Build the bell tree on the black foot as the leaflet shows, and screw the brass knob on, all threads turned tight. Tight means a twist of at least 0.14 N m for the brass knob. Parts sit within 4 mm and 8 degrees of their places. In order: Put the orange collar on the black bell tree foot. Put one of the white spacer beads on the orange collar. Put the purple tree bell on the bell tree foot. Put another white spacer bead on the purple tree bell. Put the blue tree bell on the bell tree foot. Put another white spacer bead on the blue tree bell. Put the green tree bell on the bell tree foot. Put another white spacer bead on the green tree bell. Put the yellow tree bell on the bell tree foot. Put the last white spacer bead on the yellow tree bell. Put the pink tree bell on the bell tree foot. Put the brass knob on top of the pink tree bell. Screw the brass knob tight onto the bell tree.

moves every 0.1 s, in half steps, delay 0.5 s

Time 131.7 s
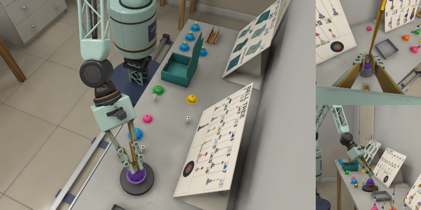C552 R478698337530576443412500453031e459544462

R499500502
R494496510
R489492524
R478486547
R472488571
R472496592
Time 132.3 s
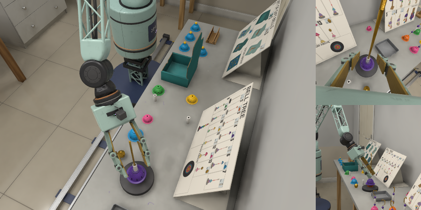C552 R478698337530576443412500453072e459544462

R481508604503500499500
R490524609
R495534607
R504544600
R509546594
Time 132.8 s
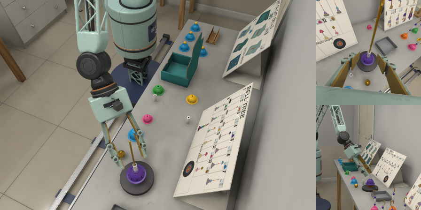C552 R473695348530576442412499453072e455536469

R510542581
R508534564
R507524545504498500500
R506516531
R504510518504500500500
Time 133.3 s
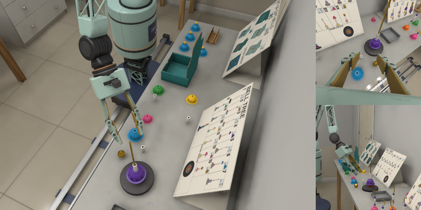C552 R471702375529576442411499454072e453531474

R502508513
hold
R502504505
R501502503
hold
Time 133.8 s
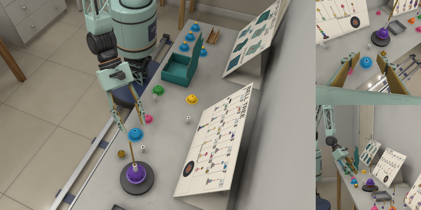C552 R473709388529576443411499454072e453532473

hold
R503510495
R503524490
R505544487
R505554487
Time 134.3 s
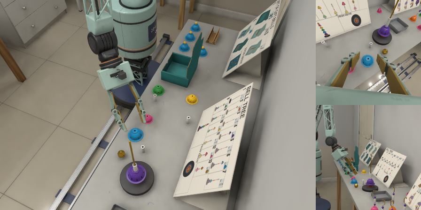C552 R473710389529577443411500454072e453532473

R505548491
R501536498
R499518502
R500510500
R500504500
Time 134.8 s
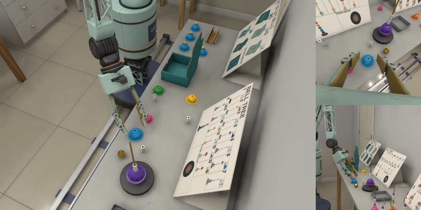C552 R474717387530577444411500454072e453539467

hold
hold
R500498500
hold
hold
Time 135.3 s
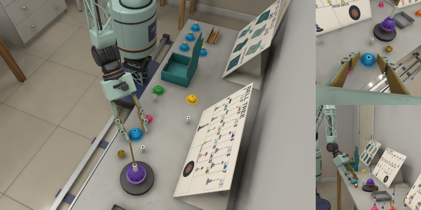C552 R474723386529577444411500454072e453543463

R500500500500500500466
hold
hold
hold
hold
hold
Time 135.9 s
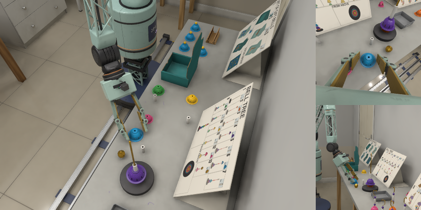C552 R474723386529577444411500454072e453543463

R500494500
R500480500
R499454497
R500426491
R499404481
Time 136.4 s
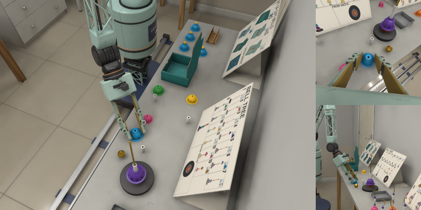C552 R474723386529577444411500454051e453543463

R498394471
R497390460
R496390450
R495394442
R496396438
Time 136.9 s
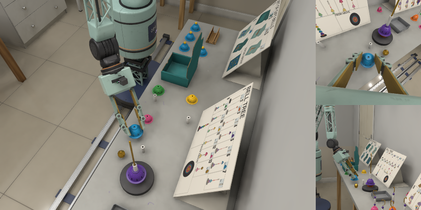C552 R474709385529577443411500454051e454533472

R496398438
R496398438
R496398438
R496398438498498499500
R495406442
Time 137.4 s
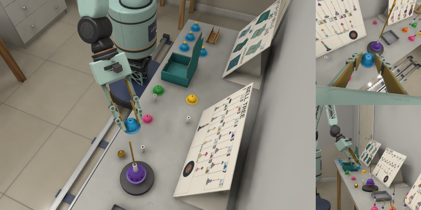C552 R473681372529578444411500454051e456519487

R498420451
R499438461
R499456472
R499472481
R500484488
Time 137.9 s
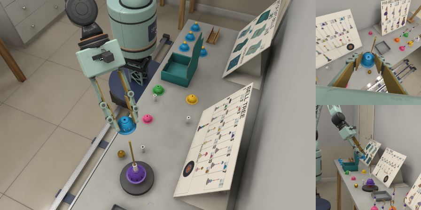C552 R471656357530578445412500453051e457514493

R499490493
R499492497
hold
hold
hold
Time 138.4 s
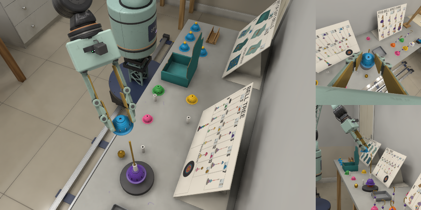C552 R471645350530577444412500453051e458514494

R505500491
R510500483
R519504467
R524506456
R527514451
R524524456496502500500
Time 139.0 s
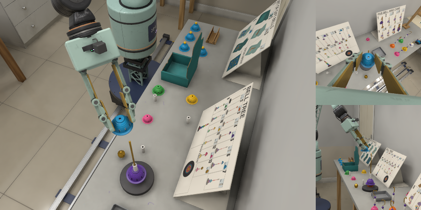C552 R471644349530577444412500453051e458514494

R516534472
R506538490
R500530500
R499520502
R499512502
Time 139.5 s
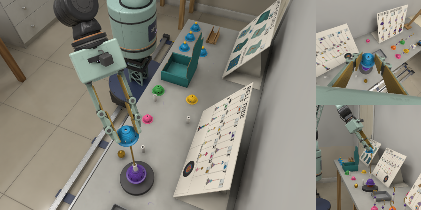C552 R477648339530578445412500453051e460520486

R500512500
R500512500
R500510500
hold
R499504502
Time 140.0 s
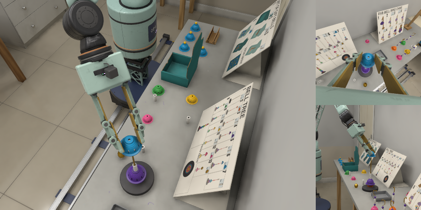C552 R477654338530577443412500453051e460522483

hold
R500500500
R500500500
R500510500
R500524500
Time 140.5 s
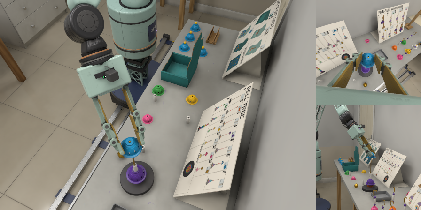C552 R477656338530577443412500453051e460523482

R500546500
R500566500
R501584498500500500500
R500596500
R500598500
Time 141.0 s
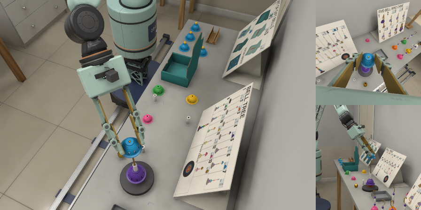C552 R477659338530577443412500453051e460524481

R499596502
R500582500500500500500
R499566502
R499546502
R500532500
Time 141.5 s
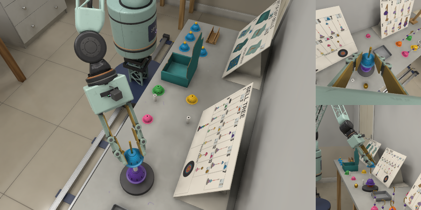C552 R477680338530577444412500453051e459534471

R499518502
R500510500
hold
R500500500
hold
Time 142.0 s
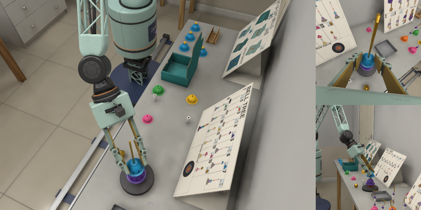C552 R477695338530577444412500453051e459542463

hold
R500500500500500500520
hold
hold
hold
hold
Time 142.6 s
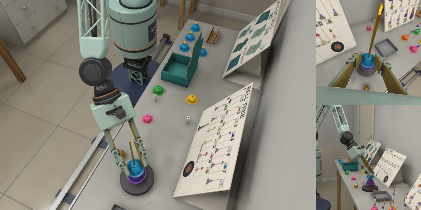C552 R477697338530577444412500453051e459543463

hold
R497498505
R492494514
R485488535
R477482558
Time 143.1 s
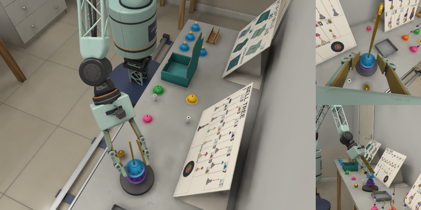C552 R477697338530577444412500453072e459543463

R477482583500498500500
R483484600502494501500
R496494610503492499500
R506500613504492500500
R516508612504492500500
R525512610504490500500
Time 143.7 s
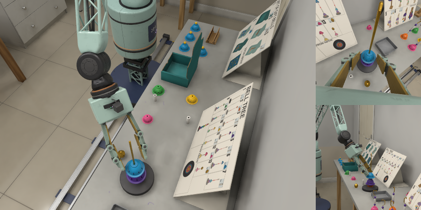C552 R474694346530577443412499453072e456536469

R528518610504488500500
R531518609505486498500
R533522610505484498500
R534524608505482498500
R534528608504480500500
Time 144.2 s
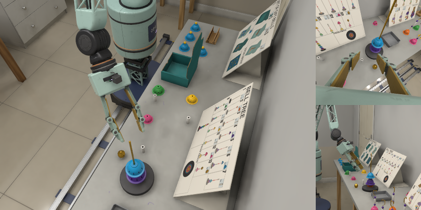C552 R474693374532576444414498449072e455525480

R535530606506478501500
R536534605507476499500
R536536600505474498500
R532536591505476498500
R530532574505478498500
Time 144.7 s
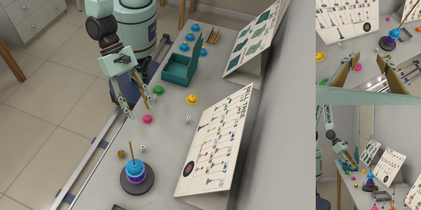C552 R481697401537577448420498440072e455521485

R525528558505480498500
R518522542505484498500
R512516527503488499500
R506510517503492499500
R505506512503494499500
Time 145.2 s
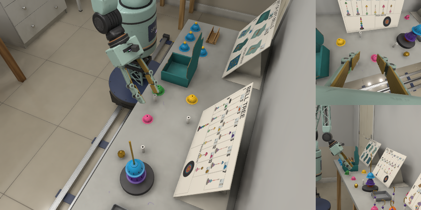C552 R490706427545579458433498425072e454523482

R503504506
R503502504
hold
hold
hold
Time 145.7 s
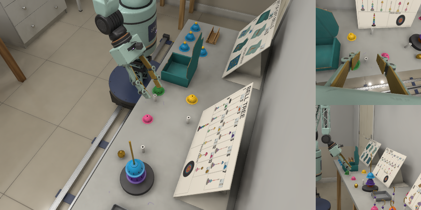C552 R493710434549579463440500420072e454526480

R500500500500500500460
R500500500500500500460
R500500500500500500460
R500500500500500500462
hold
hold
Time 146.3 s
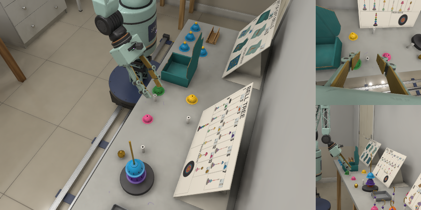C552 R493710435549579464441500419072e454526480

R500502500
R505510498
R510520494
R514534492
R511542492
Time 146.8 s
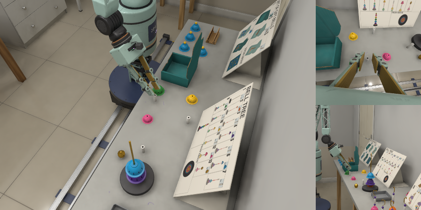C552 R493710435549579464441500419030e454526480

R507538495
R503528499
R500516500
R500510500
hold
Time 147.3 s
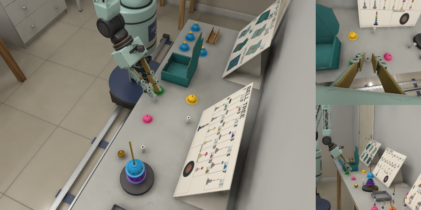C552 R495715434549579464441500419030e455531473

hold
hold
R500500500500500500470
hold
hold
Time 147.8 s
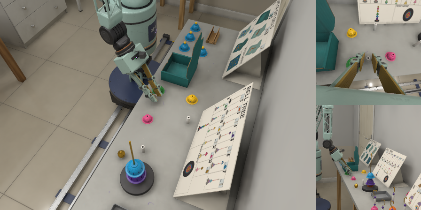C552 R496721433549579464441500419030e455536469

hold
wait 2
R500492500
R500480500
R497456496
R496432486
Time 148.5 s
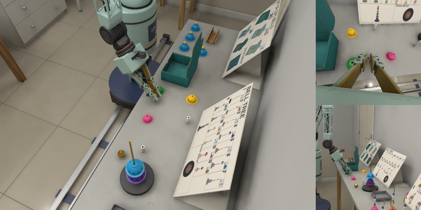C552 R496721433549579464441500419013e455536469

R491412470500504500500
R488404452502508501500
R484408434500510500500
R479418419500510500500
R476428411498512499500
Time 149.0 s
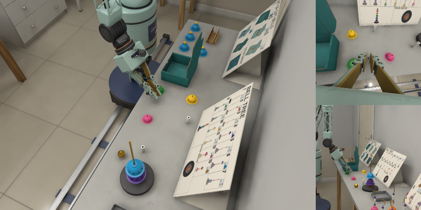C552 R495715433549579464440500420013e455528477

R475432408498516499500
R476432407496516500500
R476432404496516500500
R476432404496516500500
R475432406497516501500
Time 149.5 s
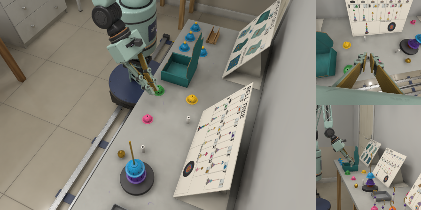C552 R491692417546580462435501424013e457514494

R476432404497516501500
R476432404496516500500
R477432405496516500500
R476432407496516500500
R476434407496516500500
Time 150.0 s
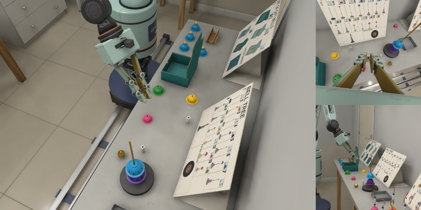C552 R484675394541580456426501432013e458511498

R476436407496516500500
R480440413496516500500
R484448427496512500500
R487460445496510500500
R492472461496508500500
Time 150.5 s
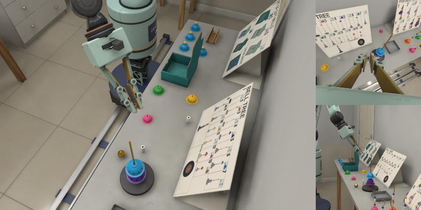C552 R478658370535580452418501442013e458511498

R496482475
R497490485
R499494490498502499500
R499496493
hold
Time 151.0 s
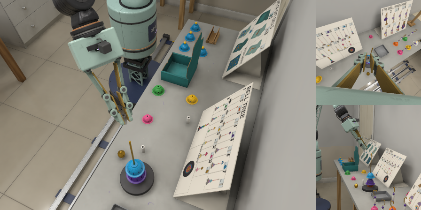C552 R472645351530580449413501451013e459514494

hold
hold
R503500495
R507502488
R514504476
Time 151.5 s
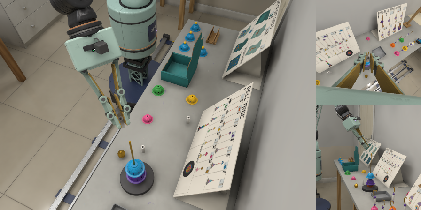C552 R472642348529580447412500453013e459514493

R519504465
R521504462
R519504465497502501500
R513502473
R510500483
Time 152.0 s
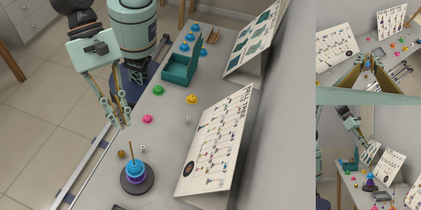C552 R473643346529580447412501453013e459516491

R506500490
R504500493
R502502497
R500506500
R500510500
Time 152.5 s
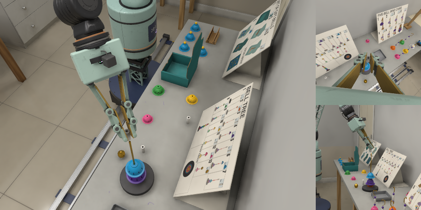C552 R477644338528580447412500453013e461519486

R500510500
R500510500
R500510500
R500508500
hold
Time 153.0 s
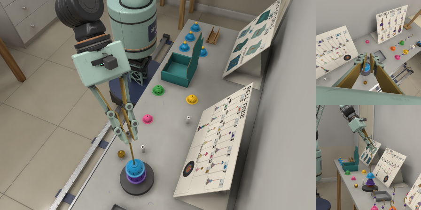C552 R478645337528579446411500453013e462520485

hold
hold
R500512500
R500530500
R500560500
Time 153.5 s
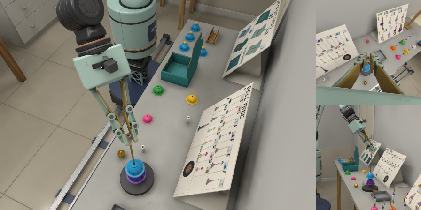C552 R478647337528579446412500453013e461521484

R500584500
R500606500
R500612500
R500604500
R500588500
R500566500500500500500
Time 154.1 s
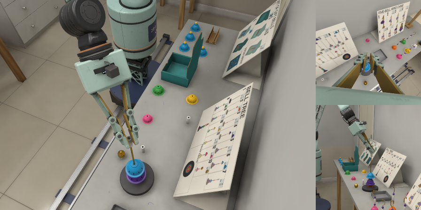C552 R478655337528579446412500453013e461525480

R500546500
R499526502
R499512502
R499504502
R500502500
